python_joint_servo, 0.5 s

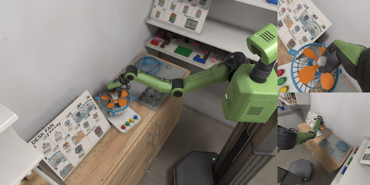R joints 47 3 68 -78 3, 713 -187 988, 0 0 -100, 100 -8 0, 28, tips 12 17 125, 18 75 125, 6 45 69, -10 42 62. Torso joints 756. Base. Camera 508 720 2041, 4 -67 -74, -100 -7 1
arm.servo_j([0.821, 0.051, 1.187, -1.362, 0.059])
arm.gripper.move(0.028)
arm.move_thumb(0.012, 0.017, 0.125)
arm.move_index(0.018, 0.075, 0.125)
arm.move_middle(0.006, 0.045, 0.069)
arm.move_ring(-0.010, 0.042, 0.062)
torso.move(0.756)
base.move(0.000, 0.000, 0.000)

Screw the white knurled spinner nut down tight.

arm.servo_j([0.822, 0.050, 1.184, -1.360, 0.059])
arm.gripper.move(0.006)
arm.move_thumb(0.013, 0.038, 0.121)
arm.move_index(0.017, 0.054, 0.122)
base.move(0.000, 0.000, 0.001)
